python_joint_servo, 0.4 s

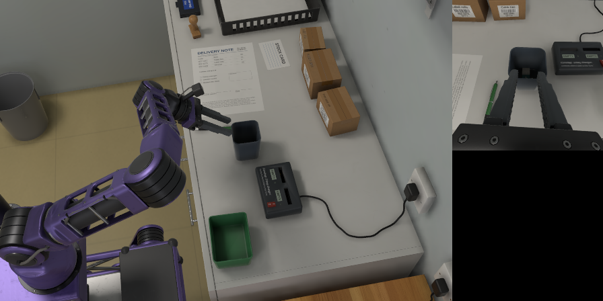R joints 10 59 75 117 65 -81 119, 509 291 132, 76 -5 -65, -9 -100 -3, 30. Torso joints 68. Camera 421 -560 1284, 5 56 -83, 98 -17 -5
arm.servo_j([0.178, 1.022, 1.314, 2.046, 1.129, -1.420, 2.071])
arm.gripper.move(0.030)
torso.move(0.068)

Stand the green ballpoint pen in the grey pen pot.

arm.servo_j([-0.106, 1.124, 1.216, 1.963, 1.138, -1.588, 2.242])
torso.move(0.065)
